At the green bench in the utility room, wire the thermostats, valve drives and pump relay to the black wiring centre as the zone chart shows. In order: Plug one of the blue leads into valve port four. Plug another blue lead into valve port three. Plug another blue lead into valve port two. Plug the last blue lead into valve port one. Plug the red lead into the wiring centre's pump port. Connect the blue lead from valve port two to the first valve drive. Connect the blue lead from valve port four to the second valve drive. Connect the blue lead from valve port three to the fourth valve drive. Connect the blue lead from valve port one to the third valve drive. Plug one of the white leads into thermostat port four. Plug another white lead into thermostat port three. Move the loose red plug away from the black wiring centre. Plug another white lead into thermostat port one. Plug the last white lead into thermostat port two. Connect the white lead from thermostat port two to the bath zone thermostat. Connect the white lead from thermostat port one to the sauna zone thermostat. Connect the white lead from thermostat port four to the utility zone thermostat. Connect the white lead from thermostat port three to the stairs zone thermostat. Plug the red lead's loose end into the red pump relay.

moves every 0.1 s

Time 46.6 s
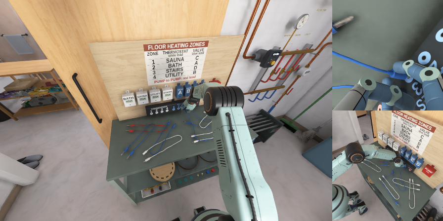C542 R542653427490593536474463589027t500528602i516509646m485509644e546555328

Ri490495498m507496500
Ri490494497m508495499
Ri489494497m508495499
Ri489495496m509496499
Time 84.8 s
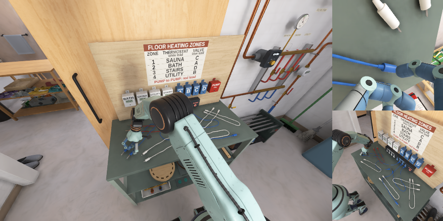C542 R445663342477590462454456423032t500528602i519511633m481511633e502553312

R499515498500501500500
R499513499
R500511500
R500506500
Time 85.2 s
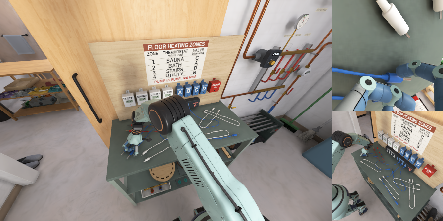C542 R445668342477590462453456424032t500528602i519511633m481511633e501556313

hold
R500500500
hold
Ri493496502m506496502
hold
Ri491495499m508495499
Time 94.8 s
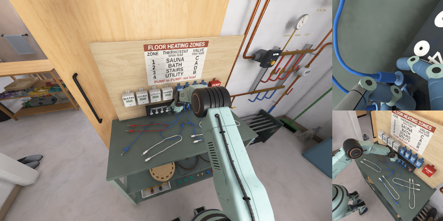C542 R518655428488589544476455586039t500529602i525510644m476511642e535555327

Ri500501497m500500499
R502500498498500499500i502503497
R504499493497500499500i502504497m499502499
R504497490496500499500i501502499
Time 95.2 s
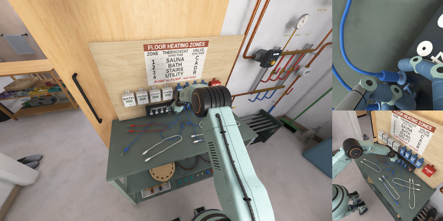C542 R519655426489590541476457587040t500529602i526512641m477512641e535554326

R504495489496499499500i499499500m496501500
R504495489496499499500i498498502m498500502
R504497490496500500500i496498503m502500503
R502498494498500500500i495499502m505499502
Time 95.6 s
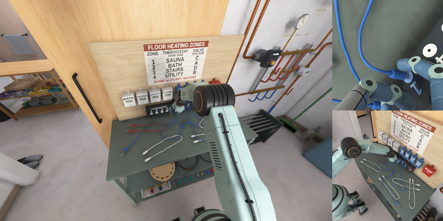C542 R520654422489592537475462589040t500529602i525511642m474512643e536551325

Ri496500503m505500503
Ri498501503m503500502
Rm501501502
Ri493497501m507496501
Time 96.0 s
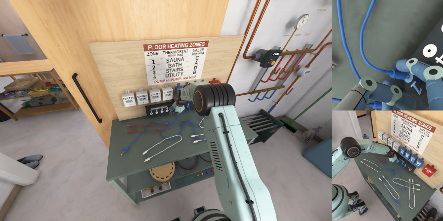C542 R520653421489593536474462589036t500529602i521512646m478512646e536551324

Ri491496500m508496500
Ri491495499m509495499
Ri490494497m510494497
Ri489494497m510494497
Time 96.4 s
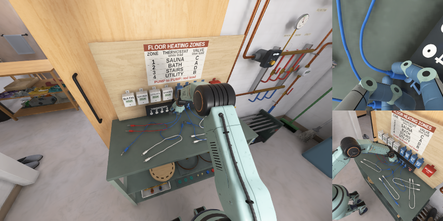C542 R520653421489592536474462589023t500529602i514507646m487507646e536551324

R501500500i489494496m510494497
Ri489495496m511495496
Rm513497495
Rm515499494
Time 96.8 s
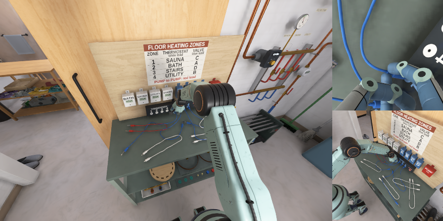C542 R520653421489592536474462589016t500529602i511503646m493502644e536551324

Rt500500499m516499493
Rm517499491
hold
hold
R500500501
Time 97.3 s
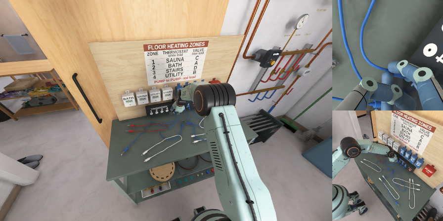C542 R520653421489592536474462589015t500529601i512502646m496502644e536551324

R501500502
R500499504
R499498505
R497499506
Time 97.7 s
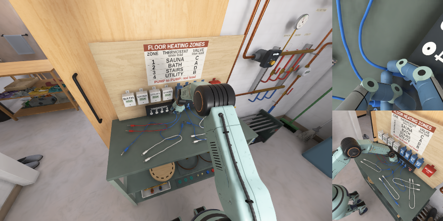C542 R520653422489593536474462589014t500529601i514499646m497499642e536551325

R496501507t500499498m503501498
R497502508m505503498
R497503509t500499499i490505498m505505498
R499503510i493507500
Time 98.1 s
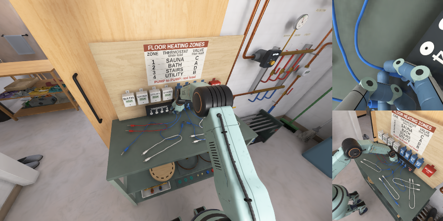C542 R520653424489593536474463589016t500528600i512495644m495494640e536553326

R500502511t500500501m505508500
R499501512i491508499m506507500
R499500513
R497499513
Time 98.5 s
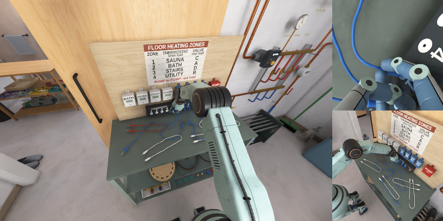C542 R520652426489593536474463589019t500528601i512491643m496492640e536555328

R496499512
R495500510
R495501510
R495503512
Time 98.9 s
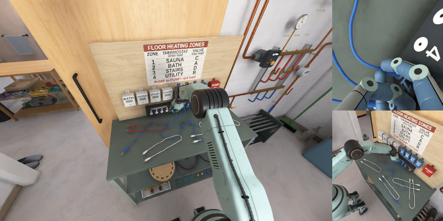C542 R518653428489593535474463589020t500528600i512490642m495490639e535557329

R496504513
R498504512
R499503511
hold
R498502509
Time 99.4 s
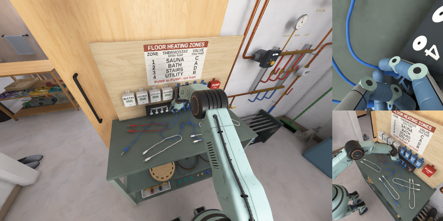C542 R518653429489593535474463589024t500528600i512487641m496487637e535559330

hold
hold
R499501505
R500501501
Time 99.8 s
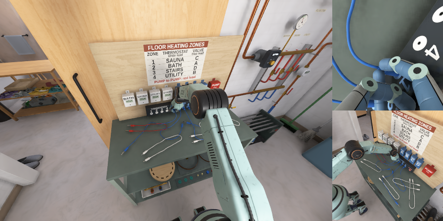C542 R518653429489593535474463589023t500528601i512488641m496487638e535558329

R501502498
R502502496
R503501494
R503501493
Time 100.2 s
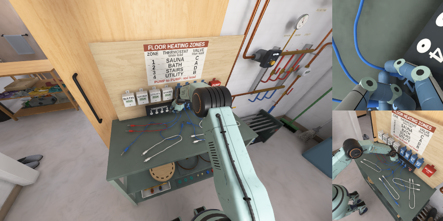C542 R519653425489593536474462589014t500528600i512498645m496498642e536554326

R502501495t500500501
Ri490502497m507501497
Rt500501502i490502497m507500497
Ri490503497m507501497
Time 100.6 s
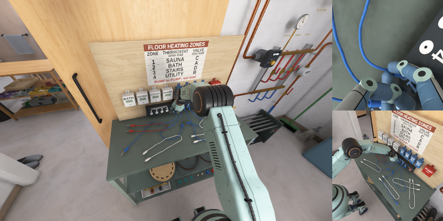C542 R520653424489592537474462589014t500528601i512502646m496502643e536553326

Rt500500498i507504499m491505502
Rm493503500
Ri508503499m492502500
Ri508503498m493503499
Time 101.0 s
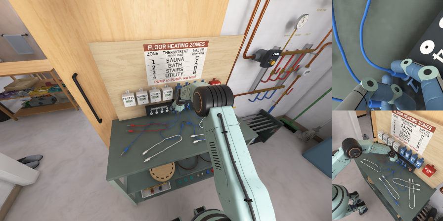C542 R520653424489593536474462589023t500528600i518506645m490505644e536553325

Ri508505500m490506501
Rt500500501i503505502m490507503
Rm493505503
Rt500500502i498502502
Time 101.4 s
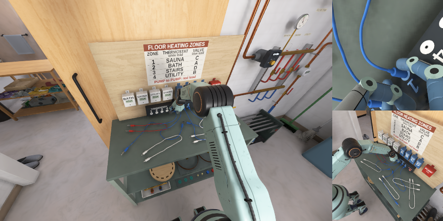C542 R520653424489593536474462589035t500528600i524510646m480511645e536553326

Rt500500502i498501500m499501501
hold
hold
R501493498
R502485495
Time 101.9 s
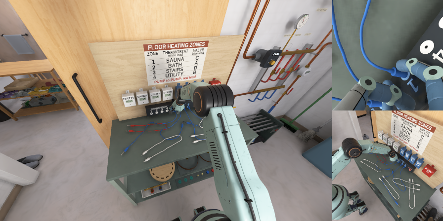C542 R520652423489593536474462589036t500528602i521512646m478512646e536552325

R503480488
R505479481
R508482472
R510486467
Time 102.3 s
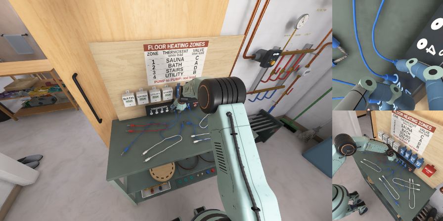C542 R522644415489592537474462589036t500528602i521512646m478513646e538541318

R509490471
R506493479
R503497489
hold
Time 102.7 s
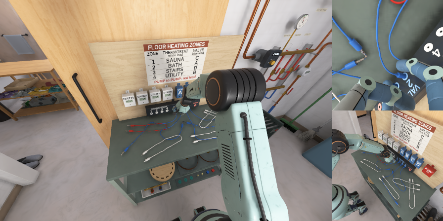C542 R525640406489592537474462589036t500528602i521512646m478512646e539534311

hold
hold
R492501498500497499500t500477520i500501489m500500489
R482502496500493499500t500454529
